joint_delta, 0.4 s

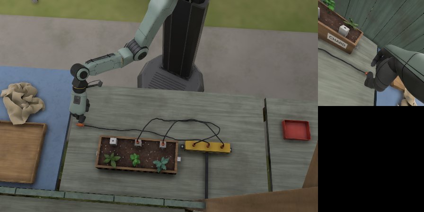R joints 27 28 86 26 -80 -39, 706 -194 101, 9 1 -100, 96 26 9, 12, tips 22 35 129, 23 78 131, 8 52 89, -14 49 79. Torso joints 663. Base. Camera 925 370 1457, -31 -16 -94, -46 89 0

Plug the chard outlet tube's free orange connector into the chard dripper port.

R459494418396650383501t500500500i500500499m500500500r500500500 B500500500
